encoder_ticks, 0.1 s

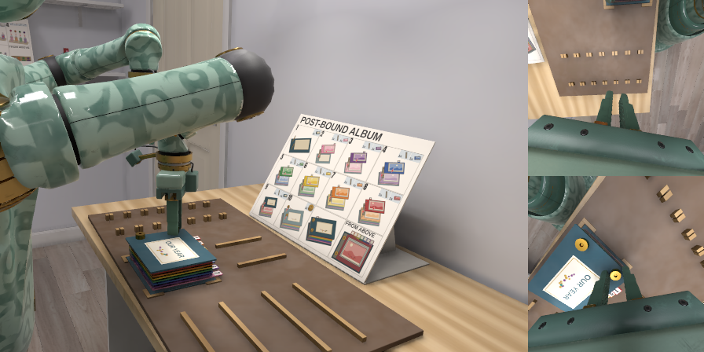R joints 118 0 -108 97 -102 84 -79, 426 59 68, 0 0 -100, 53 85 0, 24. L joints 115 60 -79 120 -123 131 -92, 436 262 209, 1 0 -100, -95 30 -1, 13. Torso joints 220. Camera 111 -741 401, 53 81 -25, 84 -54 5
3389,2052,815,3156,892,3000,1145,24,3351,2727,1145,3412,652,3538,997,13,220

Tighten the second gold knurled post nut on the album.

3400,2048,802,3155,912,2982,845,24,3351,2727,1145,3412,652,3538,997,13,220
